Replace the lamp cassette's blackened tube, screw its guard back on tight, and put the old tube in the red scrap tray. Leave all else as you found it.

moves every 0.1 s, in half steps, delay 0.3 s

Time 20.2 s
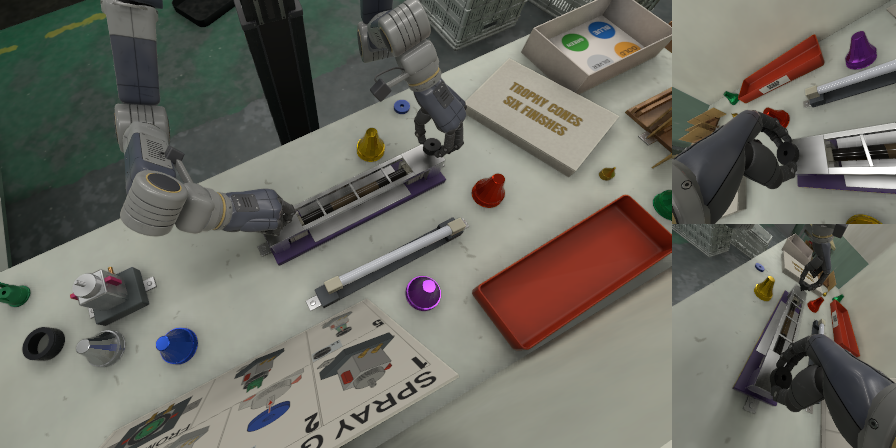C566 R456646315500600500592500539028t515525624i524567625m506570625r490541557l478541551e396626359 L540647357500600500420500561029t515475623i524432625m506431625r491460561l479461555e516645436

L499498504r499499498l500499498
hold
R501494503500502500500 L499496504
R500482507500516500500 L500482507500508500500i499511497r500499499l500499499
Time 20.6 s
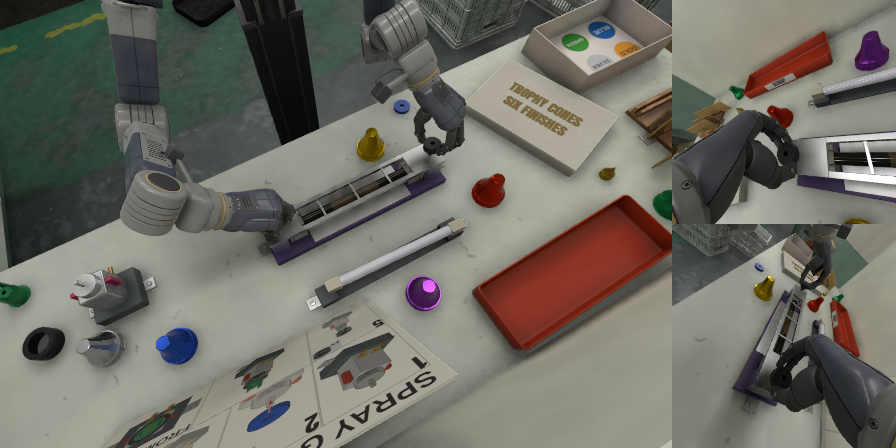C566 R456646315500600500592500538028t516525624i524567625m506570625r490542556l478542551e396626359 L540646357500600500418500558029t515475624i524432625m506431625r491460559l479461553e518645433

R497470515500534500500m500493498r499501500 L501472516500516500500
R491480542500550500500m500494498 L506482541502524501500
R483500571499562502500m500493498 L510500567502530501500t501483496r500499499l500499499
R479510587500566500500t501516496i499493498m500492498 L513510584500532500500
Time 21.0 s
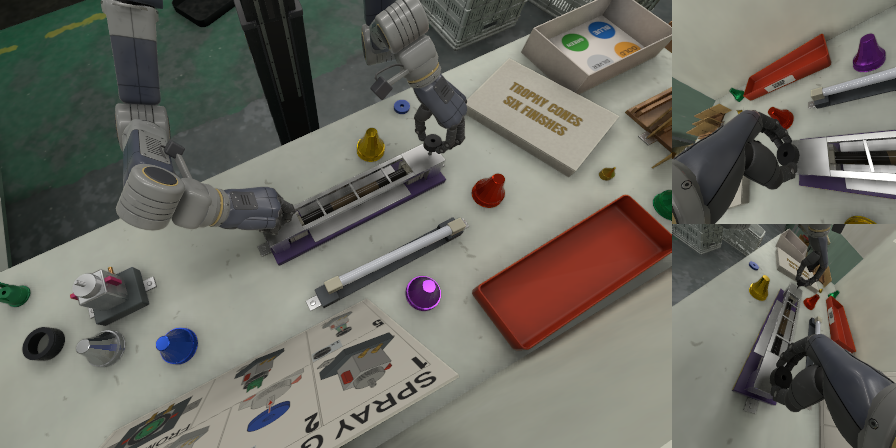C566 R456644315500600500595500530028t516525624i524567625m506570625r490542556l478542551e396627360 L540644358500600500421500561028t515476624i524433625m506432625r490459557l478459552e519644433

R478516589500566500500t501518495i499492498m500491497 L513518587500530500500
R482530575500560500500 L511536568500528500500e388474557
R489546555500556500500t501520495i498490498m500489497 L510552548500526500500e398470542
R494558537502550501500 L507562532501524498500e424470530
